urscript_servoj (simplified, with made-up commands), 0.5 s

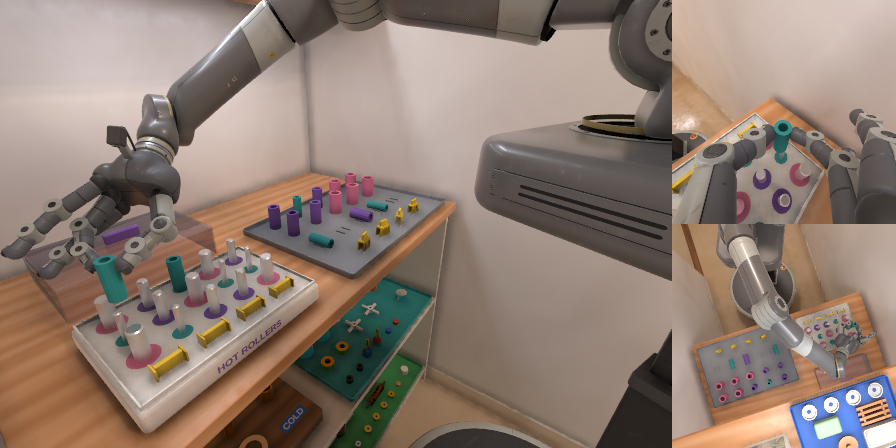R joints -24 73 34 63 -2 86 -59, 380 580 170, -74 42 -52, 46 88 6, 16, tips 0 -23 175, 30 94 176, 0 17 177, -30 95 177. Torso joints 861. Base. Camera -97 494 392, 79 -44 -43, -49 -87 -2
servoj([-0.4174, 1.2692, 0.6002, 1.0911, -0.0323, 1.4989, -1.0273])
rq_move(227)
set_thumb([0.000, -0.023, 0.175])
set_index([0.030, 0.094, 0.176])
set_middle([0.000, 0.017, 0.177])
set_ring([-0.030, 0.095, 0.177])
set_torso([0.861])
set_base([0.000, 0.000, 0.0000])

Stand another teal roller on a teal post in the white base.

servoj([-0.4151, 1.2962, 0.6095, 1.0819, -0.0093, 1.4782, -1.0305])
rq_move(252)
set_thumb([0.000, -0.010, 0.171])
set_middle([0.000, -0.001, 0.170])
set_ring([-0.030, 0.094, 0.177])
set_base([0.000, 0.000, 0.0005])
